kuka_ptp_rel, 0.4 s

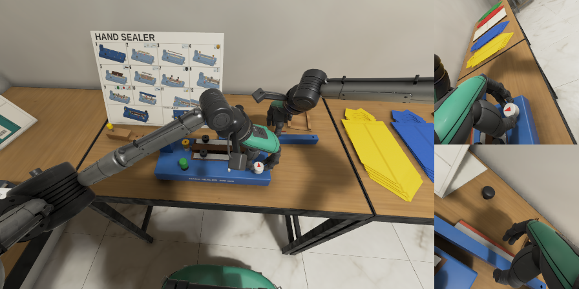R joints 106 40 -116 96 64 -52 66, 573 -142 50, -14 -1 -99, 99 5 -14, 55, tips 15 12 124, 24 82 125, 7 82 125, -10 40 66, -22 40 59. L joints 53 23 -58 110 58 -72 -9, 411 -78 81, -1 -2 -100, -23 97 -2, 20, tips 15 -28 124, 24 -64 125, 6 -64 125, -10 -43 56, -22 -42 51. Torso joints 213. Base. Head 4 43. Camera 151 6 494, 61 6 -79, 8 -100 -1

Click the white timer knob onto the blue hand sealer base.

R: GRIP(55.6)
L: PTP_REL {A1 -0.30, A2 0.25, A3 -0.05, A4 -0.88, A5 0.96, A6 0.51, A7 -1.93}
L: GRIP(5.9)
